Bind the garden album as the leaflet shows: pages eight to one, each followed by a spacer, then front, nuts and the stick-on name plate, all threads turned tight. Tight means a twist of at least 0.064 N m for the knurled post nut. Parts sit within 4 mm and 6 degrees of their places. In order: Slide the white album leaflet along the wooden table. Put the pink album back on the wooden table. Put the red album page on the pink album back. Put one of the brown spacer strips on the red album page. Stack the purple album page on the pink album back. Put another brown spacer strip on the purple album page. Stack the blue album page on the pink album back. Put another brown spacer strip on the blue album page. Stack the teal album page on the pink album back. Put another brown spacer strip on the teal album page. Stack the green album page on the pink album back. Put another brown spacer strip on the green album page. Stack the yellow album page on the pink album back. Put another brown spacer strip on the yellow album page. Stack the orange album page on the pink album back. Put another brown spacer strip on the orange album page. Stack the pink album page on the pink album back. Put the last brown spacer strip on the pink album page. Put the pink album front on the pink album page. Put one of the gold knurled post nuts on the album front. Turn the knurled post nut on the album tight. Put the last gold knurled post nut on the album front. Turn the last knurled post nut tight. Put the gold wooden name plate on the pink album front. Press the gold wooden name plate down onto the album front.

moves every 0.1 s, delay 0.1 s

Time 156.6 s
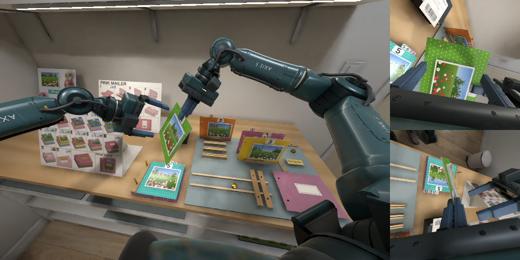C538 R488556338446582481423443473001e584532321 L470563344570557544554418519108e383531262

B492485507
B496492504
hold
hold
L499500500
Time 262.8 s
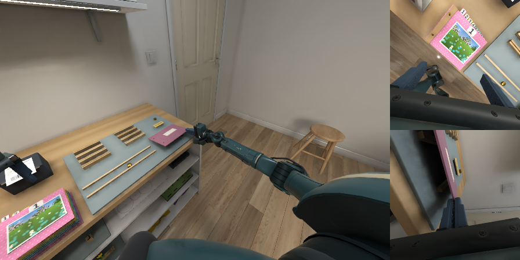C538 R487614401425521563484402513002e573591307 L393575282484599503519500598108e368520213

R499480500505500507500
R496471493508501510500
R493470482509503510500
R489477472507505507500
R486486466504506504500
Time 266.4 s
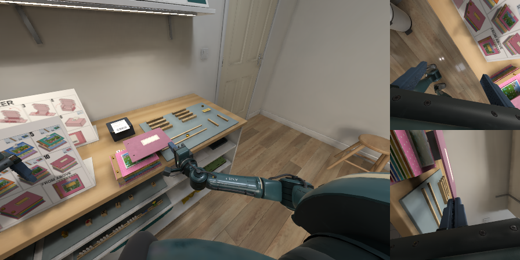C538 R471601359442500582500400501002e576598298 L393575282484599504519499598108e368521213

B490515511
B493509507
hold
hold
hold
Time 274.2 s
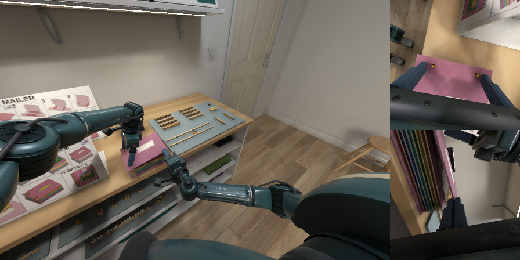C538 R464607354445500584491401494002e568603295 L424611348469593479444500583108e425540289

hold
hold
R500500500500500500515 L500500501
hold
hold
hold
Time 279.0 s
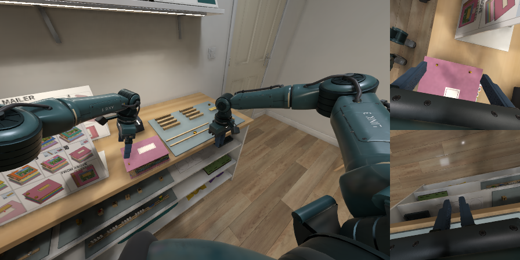C538 R528609363500600500420499440017e585530320 L424600348469593479445500583108e424532288

hold
hold
hold
R499501500
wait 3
B502501500
B511503500
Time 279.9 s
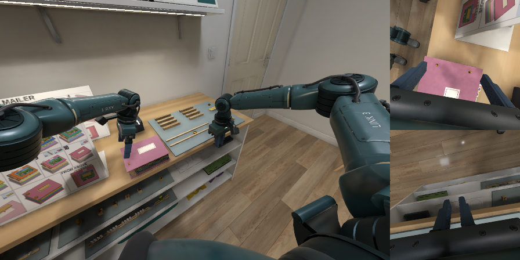C538 R528609363500600500420499440017e585530320 L424599348469593479445500583108e423532288

R500500500 B524506500
B538510500
R499501502500500499500 B549513500
B557515500
B561516499
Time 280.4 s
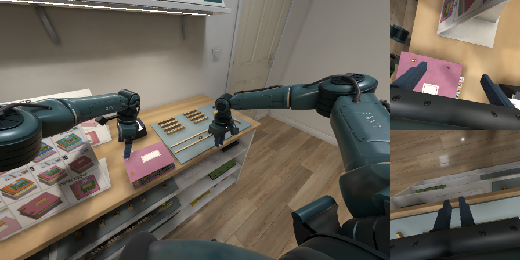C538 R528609363500600500420500440017e585530320 L424599348469593480445500583108e423532288

R500501500 B560515499
B554514500
B545512500
B533509500
B520505500
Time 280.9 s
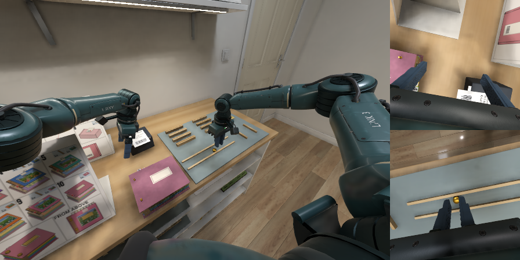C538 R528609362501600500420500440017e585530320 L424600348470593479445501583108e424532287

hold
hold
hold
hold
hold
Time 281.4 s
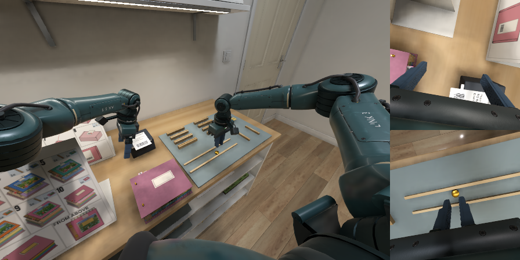C538 R528609362500600500420500440017e585530320 L424600348469593479445500583108e424532288

hold
hold
R500505501500500500513
R500510501
R500512501
R501510502
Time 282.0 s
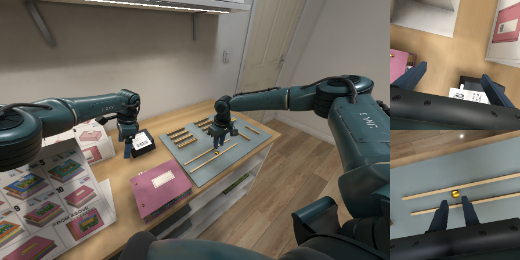C538 R528612363500600500420500440030e584531321 L424600348469593479445500583108e424532288

R500507501
hold
hold
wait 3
R501499500
hold
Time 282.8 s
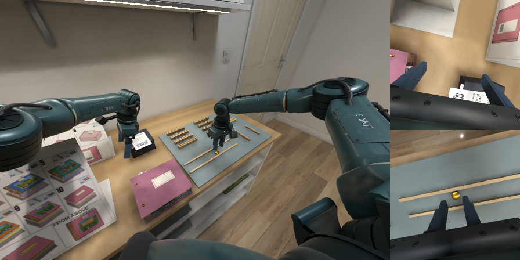C538 R528614363500600500420500440030e584532321 L424600348469593479445500583108e424532288

hold
hold
R499508500
R499515500
R499520500
R498519501
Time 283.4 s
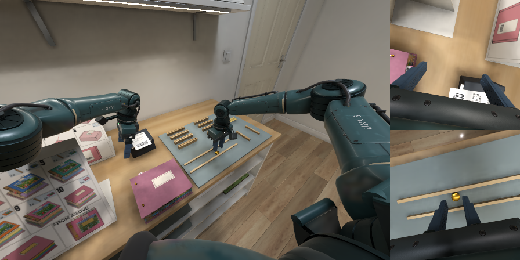C538 R528617363500600500420500440030e583534322 L424600348469593479445500583108e424532288

R498516501
R500511500
R501506500
hold
hold
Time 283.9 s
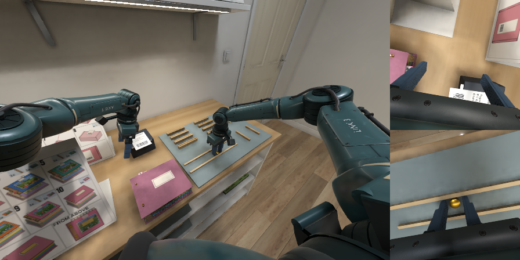C538 R528624363500600500420500440030e582537322 L424600348469593479445500583108e424532288

hold
R500499500500500500485
hold
hold
hold
R500493500e501494499 L499494497
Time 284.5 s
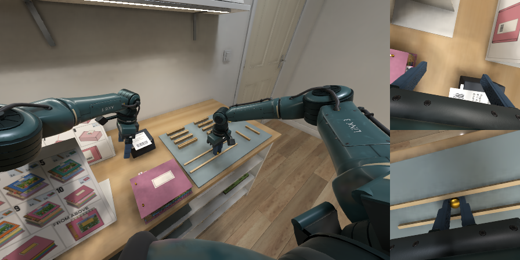C538 R528623363500600500420500440019e582537322 L424600348469593479445500583108e424532288

R500481500500500500495e502487498 L498484491
R492473495 L497472484
R480472487500498500500 L495462478
R468479479500497500500 L494457475
R459488473500497500500 L493455472
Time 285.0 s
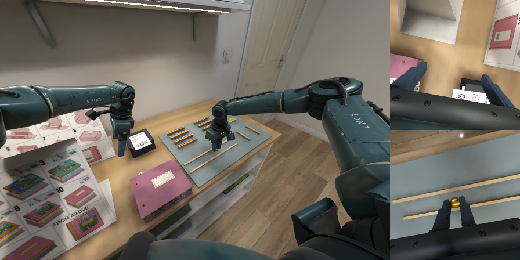C538 R522613360500600500421500439019e580531322 L422587341469593480445500583108e413518281

R454495470500497500500e474493508 L494456470
R453497469500496501500e471493508 L493457469
R454496469500496501500e469494507 L492460466
R454496469500496500500e464497507 L491463463
R454496469500496500500e461498506 L491466460
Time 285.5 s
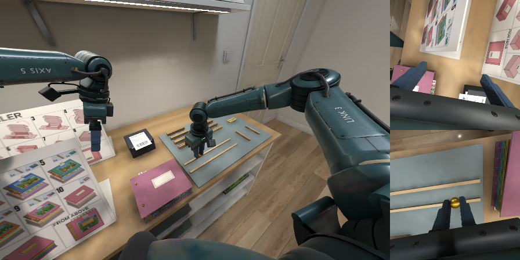C538 R499610344500600500425500434019e565528326 L419565324469593480445500583108e401503266

R453497469500497501500e460498504 L490470458
R454497469499497501500e459499502 L489476456499501500500
R454497469499496500500e458499499 L489482455e484481458
R454496469500496500500e457499497 L491488459e488484461
R454496470501496501500e456500494 L493494466e488492469
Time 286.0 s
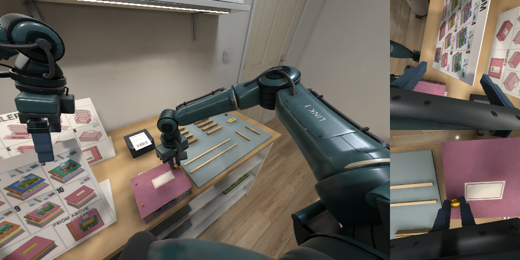C538 R477609330500600500429500430019e547527327 L414553304469593480446500584108e393495250

R454496470500497501500e457501492 L495497478
R455497471500497500500e457502489 L497499490
R461497474500497500500e461503488
R470497479500497501500e472503490
R481498487e482501493
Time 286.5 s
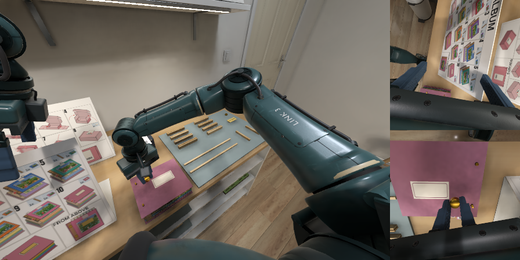C538 R454607315500600500433501425019e525528323 L411550294469593479445500584108e389493241

R492499494e492501497
R498500499
hold
hold
hold
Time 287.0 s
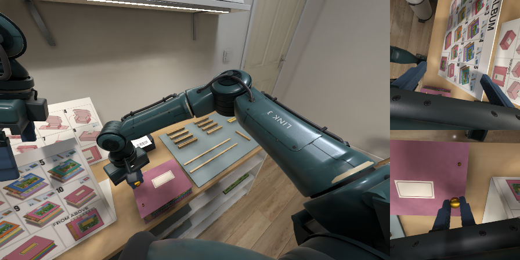C538 R449606311499600500434500425019e520528321 L411550294469593479445500584108e389493241

R496503504500500499500
R491506508
R489507508
R490506507
R494504505
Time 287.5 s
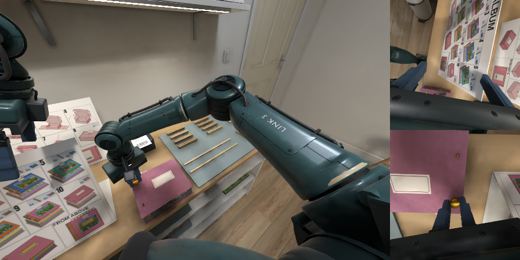C538 R445609314500600500434500425019e517531320 L411550294469593479445500584108e389493241

hold
hold
hold
R500501500
R500503500
R500505500
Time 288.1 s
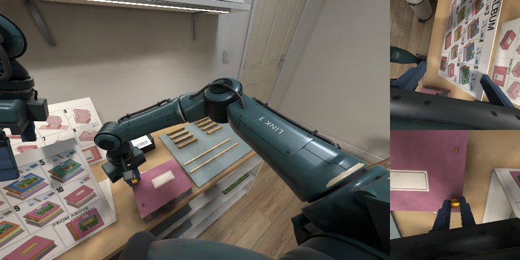C538 R445610315500600500434500425019e516532320 L411550294469593479445500584108e389493241

R500505499
R501504499
R500503500
hold
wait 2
R501502500500521500500e498497499
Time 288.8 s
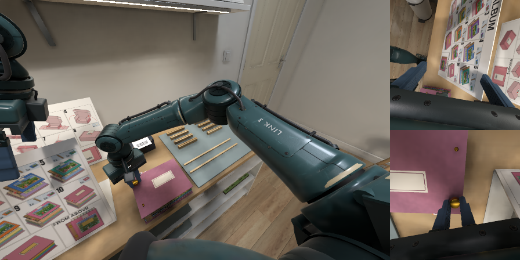C538 R444611315500600500434500425019e516533320 L411550294469593479445500584108e389493241

R501502500500543500500
R501501500500553500500e498493498
R501501500500554500500
R501501500500555500500e497494498
R501501500500554500500
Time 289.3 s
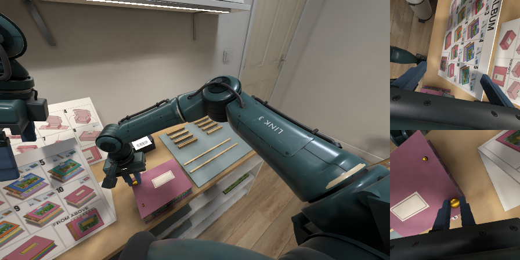C538 R445611315500600500400500492019e515530319 L411550294469593479445500584108e389493241

R501501500500553500500e497492497
R501501500500554500500 L500501500
R501501500500554500500e496491496
R501501500500554500500
R500501500500553500500e496490495
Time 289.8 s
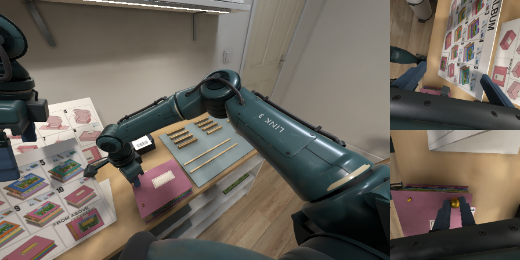C538 R445611315500600500437500578019e514526318 L411551294469593479445500584108e389493241

R500501500500553500500
R500501499500554500500
R500501499500554500500
R500501499500554500500
R500501499500554500500
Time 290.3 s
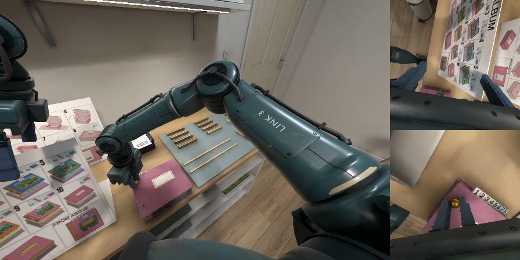C538 R445611315500600500528500596019e512523316 L411551294469593479445500584108e389493241

R500501499500554500500e501502501
R500501499500553500500
R500501499499553500500e501502501
R500501499500554500500e500501500
R500500499500554500500
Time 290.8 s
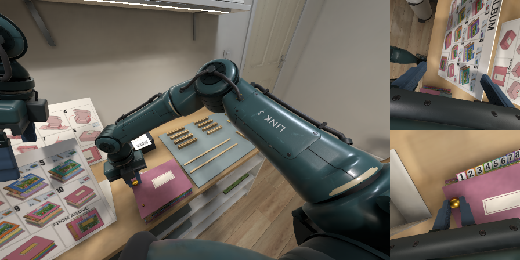C538 R445611314501600500595500532019e512523316 L411551294469593479445500584108e389493241

R500500499500553500500e500500500
R499500500500554500500
R499500500500550501500e500500500
R499500500500532501500
R500500500500513500500
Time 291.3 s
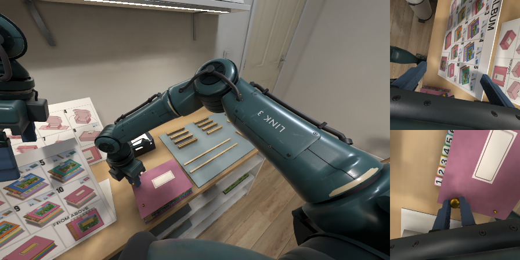C538 R445611314501600500586500449019e511522315 L411551294469593479445500584108e389493241

hold
hold
R500501500500478500510
R500501500500456500508
R500500500500445500500
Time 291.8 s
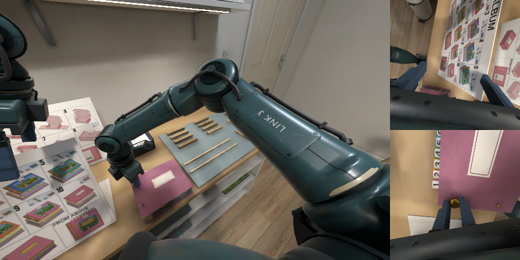C538 R445612314500600500590500457027e512524316 L411551294469593479445500584108e389493241

R501500500500445500500e504509505
R501500500500445500500
R500500500500445500500e503506503
R501500501500445500500
R501500500500445499500
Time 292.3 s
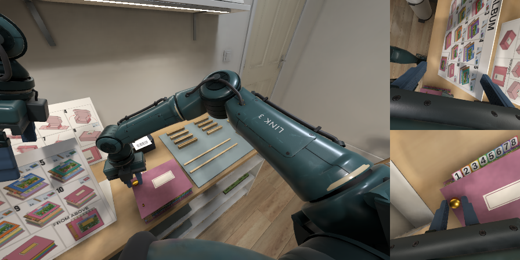C538 R445612314500600500585500552027e515529319 L411551294469593479445500584108e389493241

R501501500500445499500e502507502
R500500500500445500500
R500500501500445500500e502505502
R500500500499445500500
R500500501500445500500
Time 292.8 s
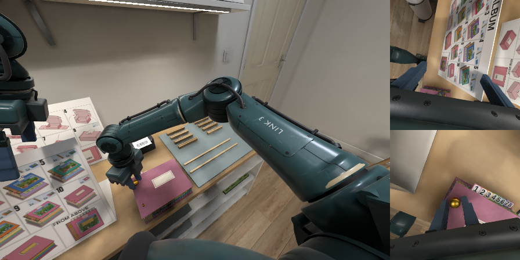C538 R445612314500600500503500600027e516533320 L411551294469593479445500584108e389493241

R500501501500445500500e501505501
R499500500500445500500
R499500500500445500500
R500500500500445500500e501504501
R500500500500445500500
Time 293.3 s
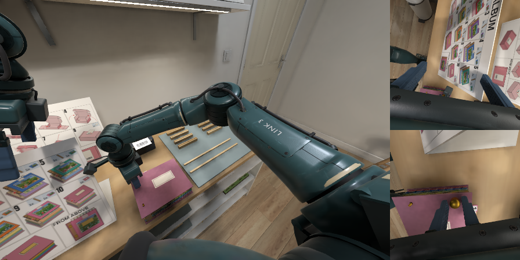C538 R445611315500600500418500558027e517535321 L411550294469593479445501584108e389493241

R500500500500445500500
R500501500500445500500e499503500
R499500501500445500500
R499500500500445500500
R500500500500445500500e502504501
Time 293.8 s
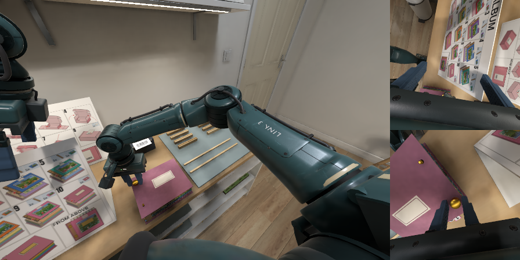C538 R445611315500600500407500463027e517537321 L411550294469593479445501584108e389493241

R500500500500445500500
R500500499500445500500e499501500
R500500499500448500500
R500500500500467500500
R500500500499487500500
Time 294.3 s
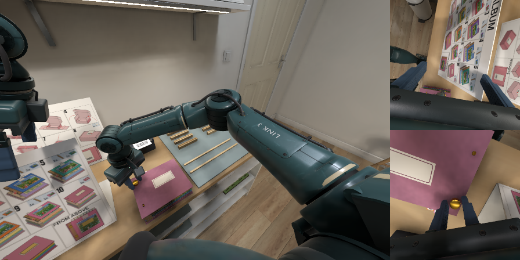C538 R445612315500600500469501405027e517539321 L411551294469593479445500584108e389493241

hold
hold
R500500501500522500486
R500500501501544500500e498495499
R500500501501555500500
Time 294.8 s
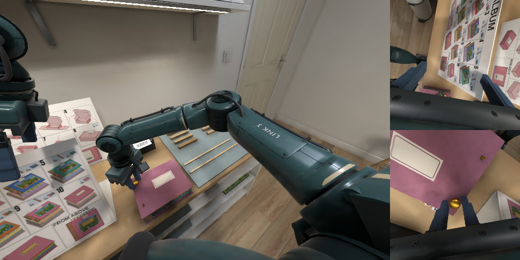C538 R445612315500600500461500408020e517539321 L411551294469593479445500584108e389493241

R500500500500555500500
R501500500500555500500e501496500
R501500500500555500493
R501500500500555500500e498493499
R500500500500555500500
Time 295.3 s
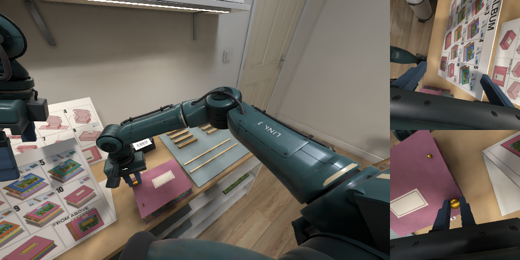C538 R445611315500600500402500482019e517536321 L411551294469593479445500584108e389493241

R501500500500555499500
R501500500500555499500
R501500500500555500500e498494499
R501500500500555500500
R501500500500555499500
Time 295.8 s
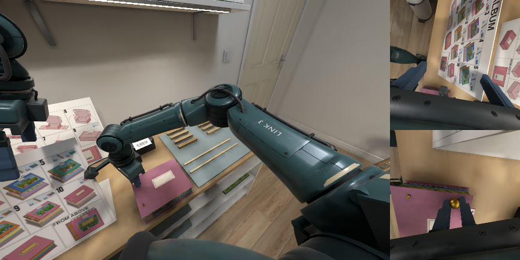C538 R445612315500600500424500565019e517535321 L411551294469593479445500584108e389493241

R500500499500556499500e498495498
R500500499500555500500
R500500499500555500500e498493498
R500500499500555500500
R500499499500555500500e497491497
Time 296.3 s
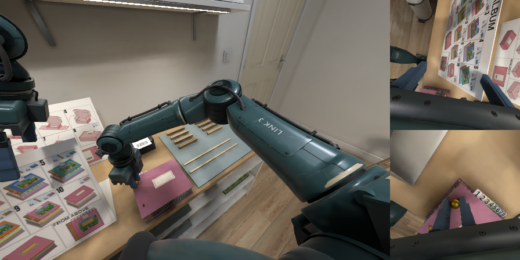C538 R445612315500600500523500597019e515532319 L411551294469593479445501584108e389493241

R500499499500555500500
R500499499500555500500
R499499499500555500500e495491496
R499499500500555500500
R499499500500555500500
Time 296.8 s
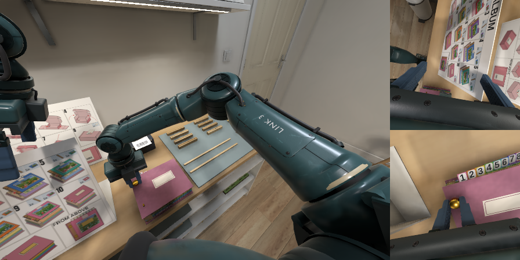C538 R445612314500600500594500534019e514527318 L411551294469593479445500584108e389493241

R499499501500555500500e496492496
R499499501500555500500
R499499500501551500500
R500499500501533500500e497492496
R500499500500513500500
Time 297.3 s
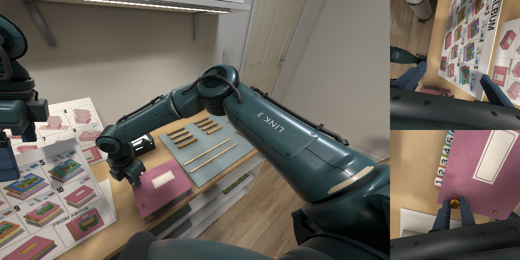C538 R445612314500600500583500444019e512524316 L411551294469593479445501584108e389493241

hold
R500499500
R500499500500496500510
R500499500500478500508
R500499500500458500500
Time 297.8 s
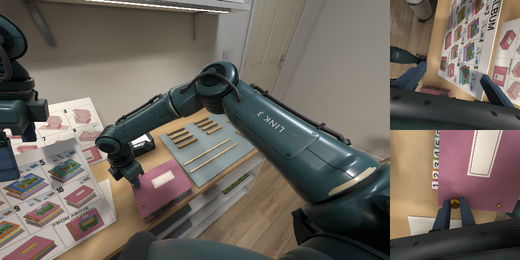C538 R445612314500600500583500444024e512524316 L411551294469593479445501584108e389493241

R501501500500447500500e504507504
R501501500500445500500
R501500500500445500500
R501500500500445500500e504508504
R501500500500445500500
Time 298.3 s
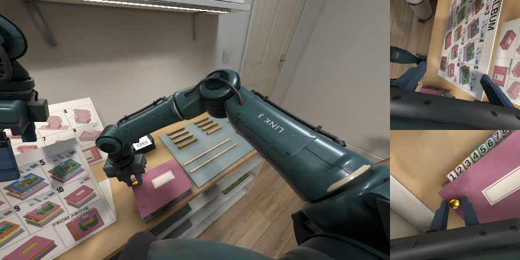C538 R445611314500600500594500535027e515528319 L411551294469593479445500584108e389493241

R500501499500445500500
R500501500500445500500e501507502
R500500501500445500500
R500500501500445500500
R500500501500446500500e500504501
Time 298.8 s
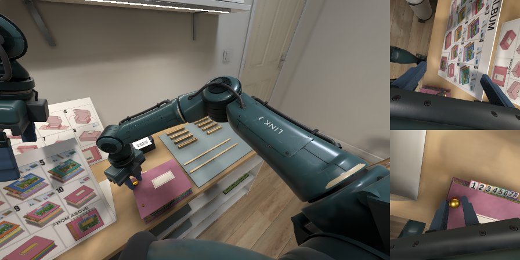C538 R445612314500600500522500597027e516533320 L411551294469593479445501584108e389493241

R500500501500445499500
R500500500500445500500
R500501499500445500500
R500500501500445500500e502504501
R500500500500445500500
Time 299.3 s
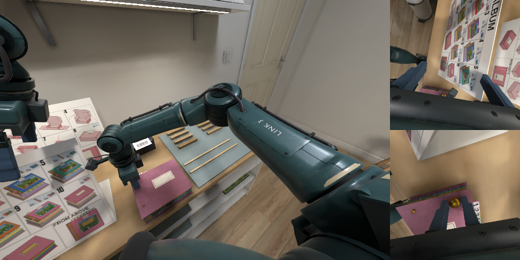C538 R445612315500600500431500572027e517536320 L411551294469593479445500584108e389493241

R500500500500445500500e500501500
R500500500500445500500
R499499500500445500500
R499500500500445500500e502505501
R499500500500445500500
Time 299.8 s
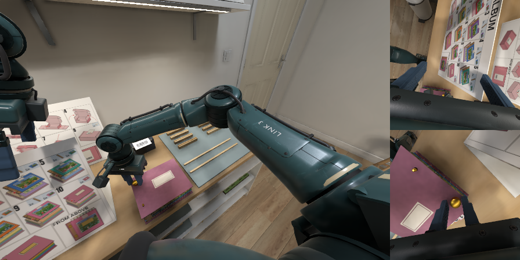C538 R445611315500600500400500492027e517537321 L411550294469593479445501584108e389493241

R500501500500445500500e500501500
R500501500500445500500
R500499500500445500500
R500500500500449500500
R500500500499467500500e500501500
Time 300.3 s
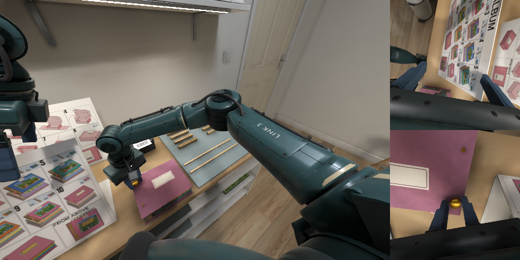C538 R445612315500600500461500408027e517540321 L411551294469593479445501584108e389493241

R500500500499487500500
R500500500500498500500
hold
R500500500500504500486
R500500500500522500500
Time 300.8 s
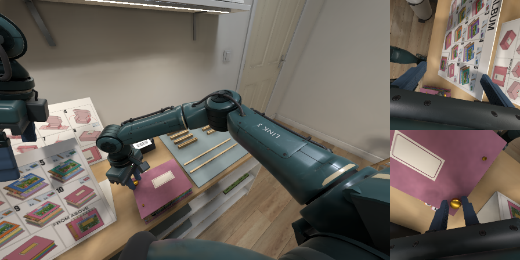C538 R445612315500600500479500402027e517539321 L411551294469593479445500584108e389493241

R500500500500542500500
R500500500500553500500e498495499
R500500500500555500500
R500499500501555500500
R501499501501555500500e500496500
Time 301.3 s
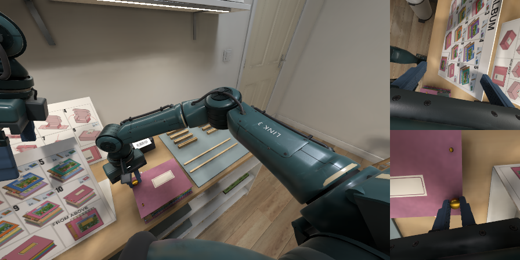C538 R445611315500600500416500446019e517537321 L411550294469593479445501584108e389493241

R501499501500555500500
R501499500500555500493e498493499
R500499500500555500504
R500499499500555500500
R501499499500555500500e498495499
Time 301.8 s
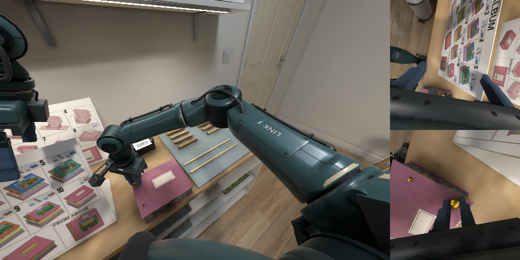C538 R445612315500600500409500541019e517536321 L411551294469593479445500584108e389493241

R501499499500555500500
R500499500500555500500
R500499500500555500500e497494498
R500499499500555500500
R500499499500555500500e498492498
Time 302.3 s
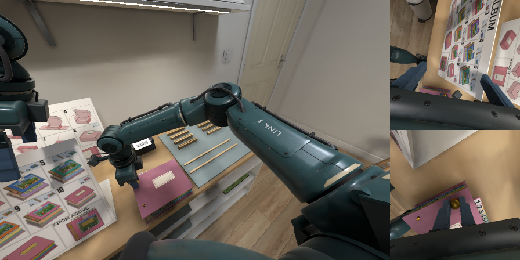C538 R445612315500600500484500599019e516533320 L411551294469593479445501584108e389493241

R500499499500555500500
R500499500500555500500
R500499500500555500500e496492497
R499498500500555500500
R499498500500555500500
